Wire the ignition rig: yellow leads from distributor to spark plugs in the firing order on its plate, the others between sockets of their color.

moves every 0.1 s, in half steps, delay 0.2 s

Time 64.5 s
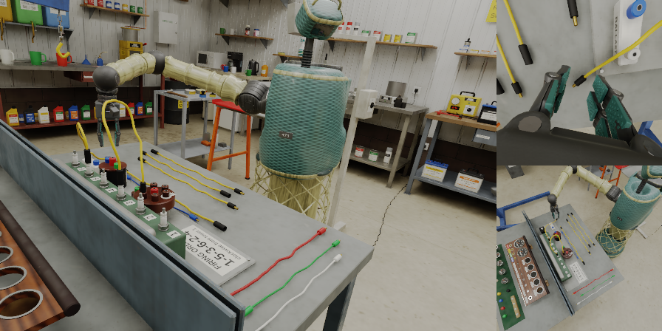C520 R378589545500600500408500462050e389523664

R504460524502532500529
R504488524502528499500
R505510522500520498514
R502518517500514500500
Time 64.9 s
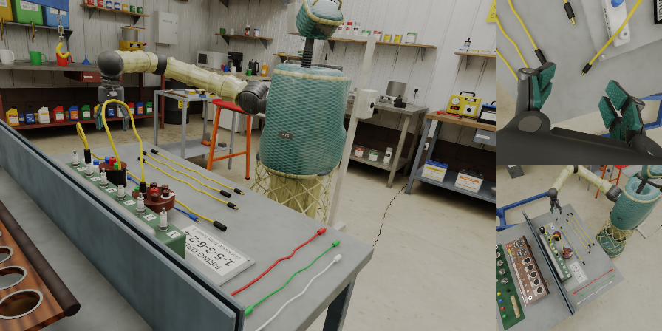C520 R379578550499600500401499484090e390524670

R501512511500508500500
hold
hold
R502500499
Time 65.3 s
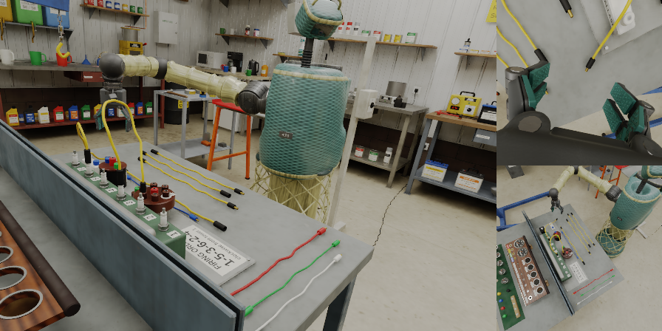C520 R380581554500600499400500493095e390530674

hold
R500498500500500500493
R500496498500502500500e498510500
R500496498500504500475e498514501
